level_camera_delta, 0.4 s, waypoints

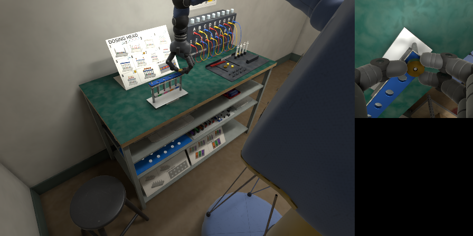R 13 533 947, 0 100 0, 96 0 -29, 16, tips 0 -21 158, 15 18 160, -15 18 160. Base. Camera 1474, 0 68 73, 100 1 0

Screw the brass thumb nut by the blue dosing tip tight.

R502501500500586500485t500505498i500497499m500497499 B500500500
